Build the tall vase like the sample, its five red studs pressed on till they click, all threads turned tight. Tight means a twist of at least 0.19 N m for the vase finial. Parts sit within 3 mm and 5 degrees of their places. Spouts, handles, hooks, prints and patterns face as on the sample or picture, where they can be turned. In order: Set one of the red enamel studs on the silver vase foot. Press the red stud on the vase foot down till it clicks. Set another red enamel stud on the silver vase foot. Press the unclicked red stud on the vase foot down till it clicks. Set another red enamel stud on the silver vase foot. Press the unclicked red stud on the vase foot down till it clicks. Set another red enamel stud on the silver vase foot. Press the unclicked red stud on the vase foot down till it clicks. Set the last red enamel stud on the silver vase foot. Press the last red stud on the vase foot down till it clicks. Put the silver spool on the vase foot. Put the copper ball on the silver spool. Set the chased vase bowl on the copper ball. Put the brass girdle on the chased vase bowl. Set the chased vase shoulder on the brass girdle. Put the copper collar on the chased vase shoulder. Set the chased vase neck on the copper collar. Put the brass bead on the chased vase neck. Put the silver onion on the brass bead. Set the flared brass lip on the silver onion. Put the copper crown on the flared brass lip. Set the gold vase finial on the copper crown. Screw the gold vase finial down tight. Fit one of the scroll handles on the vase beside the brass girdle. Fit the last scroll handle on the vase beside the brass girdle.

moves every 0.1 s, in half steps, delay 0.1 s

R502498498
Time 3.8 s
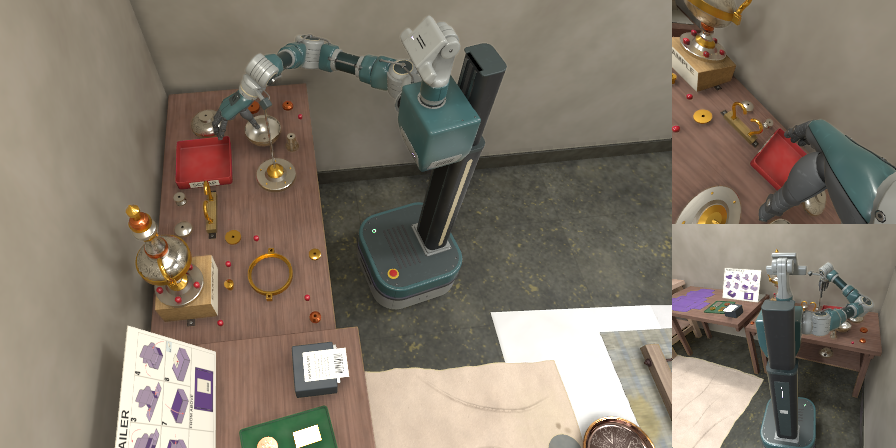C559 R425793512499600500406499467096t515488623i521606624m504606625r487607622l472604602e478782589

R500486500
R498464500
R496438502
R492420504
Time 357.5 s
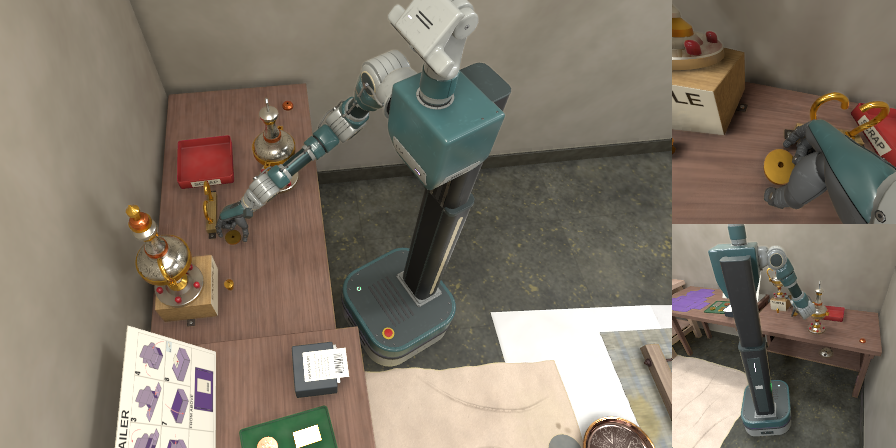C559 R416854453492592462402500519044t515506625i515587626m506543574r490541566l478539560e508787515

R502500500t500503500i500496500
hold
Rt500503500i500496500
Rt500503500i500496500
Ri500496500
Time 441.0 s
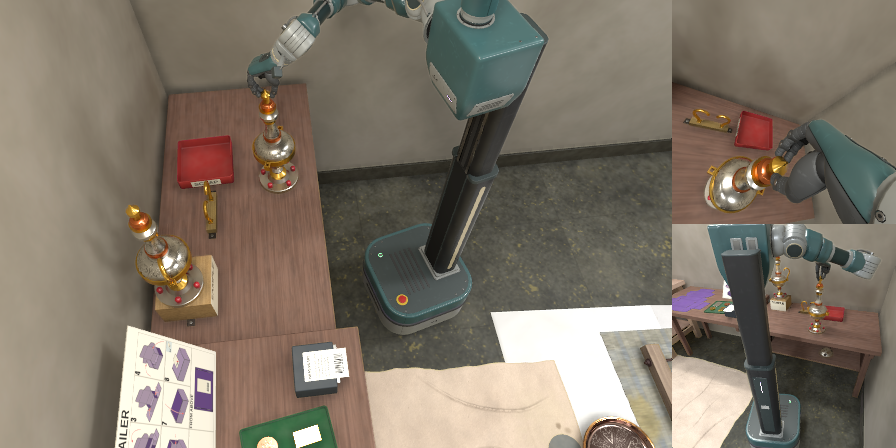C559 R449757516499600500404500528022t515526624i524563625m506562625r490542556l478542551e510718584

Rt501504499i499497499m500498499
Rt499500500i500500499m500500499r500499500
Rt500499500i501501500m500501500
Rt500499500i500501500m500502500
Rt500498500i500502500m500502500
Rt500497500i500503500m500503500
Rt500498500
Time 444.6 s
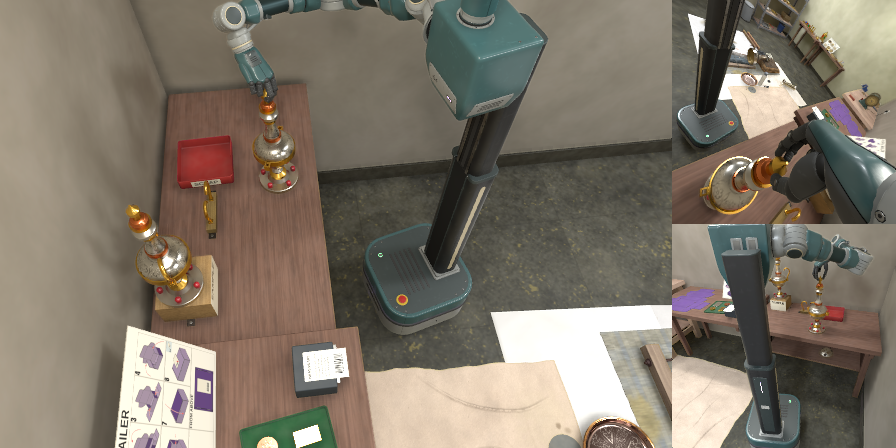C559 R450757516500600500562500422023t515525624i524563626m506563625r490541563l479540557e500717576

R502500500500594502500t502516496i498490497m500492497r500500497l500500498
R502500500500602502500t503518495m500491496r500500497l500500498
R502500502500604500500t504519495i498489496m500490496l500500498
R502500502500600500500r500501497l500501498
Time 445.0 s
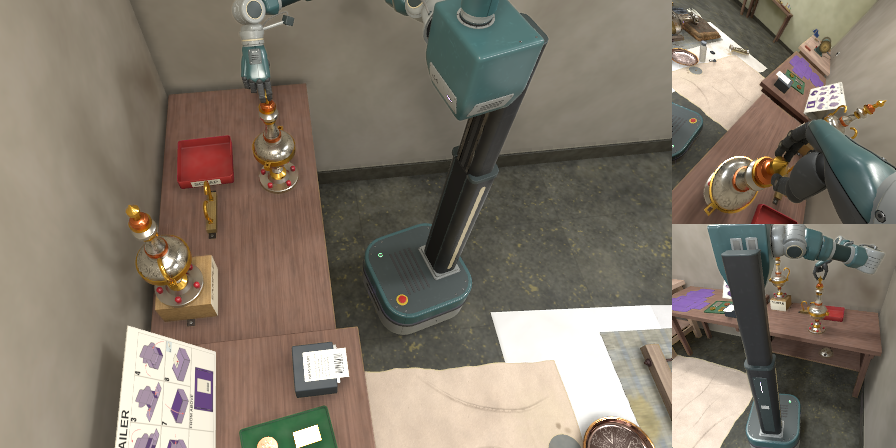C559 R450758516500600500505500400022t513526624i524563625m506563625r490540560l479540554e511711588

R502500500500590500500i498488496l500501498
R502500500500580500500l500501498
R504500502500578500500
R504500500500578500500t505518495r499501499l500501499
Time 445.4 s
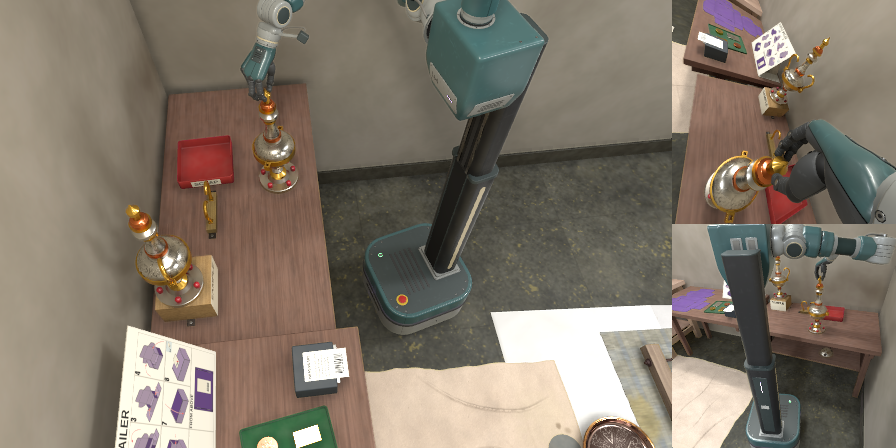C559 R450758516500600500437500422022t514526624i525562625m507564625r490541557l478541552e519699596

R504502500500578500500
R504502500500586502500
R504502500502598502500
R504500500502600500500
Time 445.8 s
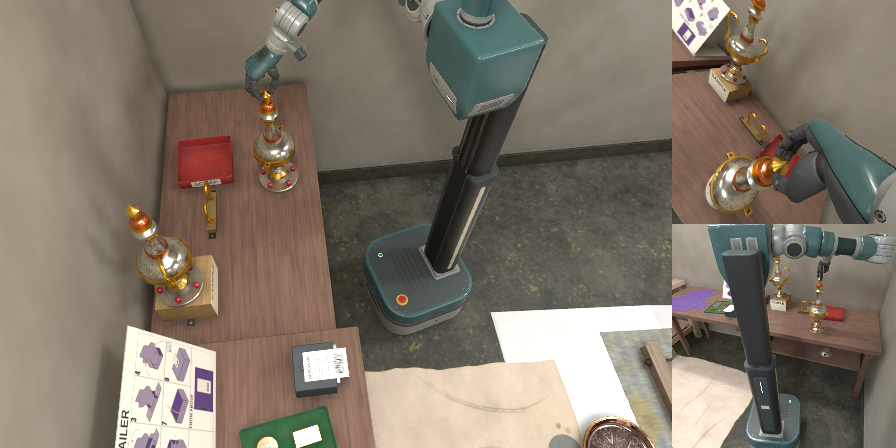C559 R449758516500600499404499472022t513526624i525562625m507564625r490542556l478542551e517706593

R504500500500592500500t506517495r500501500
R504500500502566500500t503508498i498495498m499495498
R504500500502530500500t501500500i500501500m500501500r500499500
R504500500502508500500t501499500i500502500r500499500
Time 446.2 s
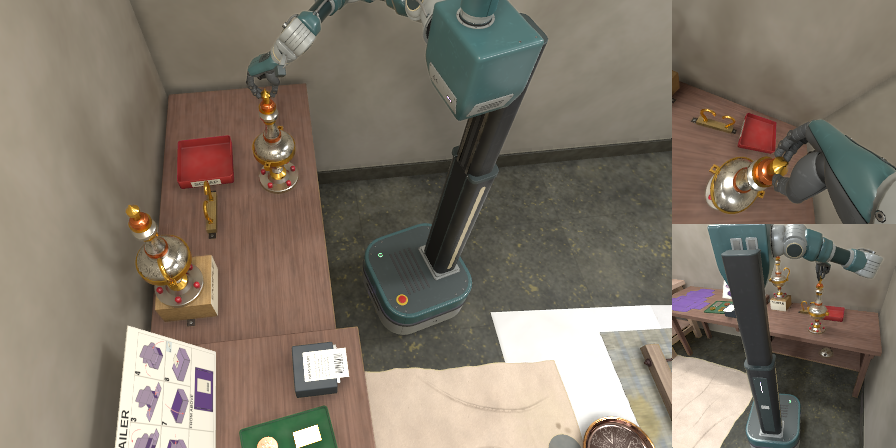C559 R449757516499600499403499525022t512525624i525562625m507564625r490543556l478542551e511718585

Rt502499500i500503500m500501500
R504500500t502498500i500502500m500502500
Rt501497500i500503500m500503500
hold
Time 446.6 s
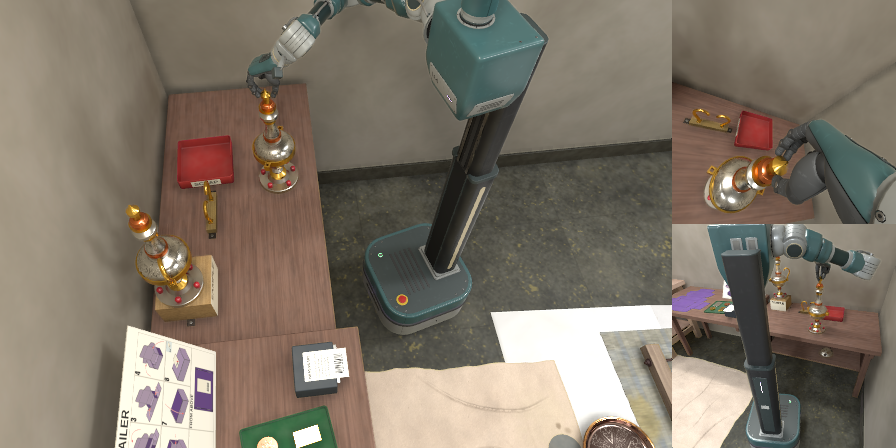C559 R449758516499600500404499528028t513523624i525565625m507566625r490542556l478542551e510719584

Rt501500500
R502498498500478500500t501502500i500504500m500502500r500499502l500499501
R502498498500446500500i499503500r500499506l501498505
R504498500500418500500t501501501m499501500l500498504
R506498500500402500500
